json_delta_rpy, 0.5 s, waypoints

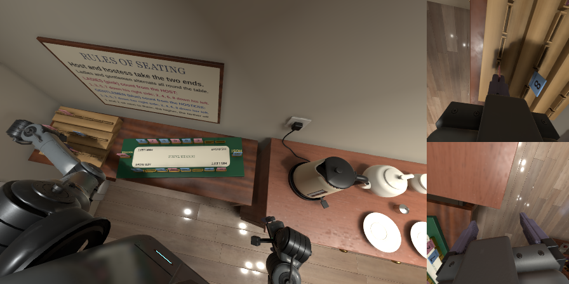R 252 -203 936, 0 0 -100, -69 -73 0, 94. L 41 792 891, 0 1 -100, 93 36 1, 2. Base. Camera 207 31 1673, 31 20 -93, 55 -84 0

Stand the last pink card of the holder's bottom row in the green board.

{"right": {"position": {"x": 0.0, "y": -0.7, "z": 0.2}}, "left": {"position": {"x": 61.8, "y": -78.7, "z": 33.6}, "rotation": {"roll": -0.3, "pitch": 0.3, "yaw": 1.6}, "grip": 0.00}, "base": {"forward": 0.1, "left": 0.1, "turn_left": 0.0}}
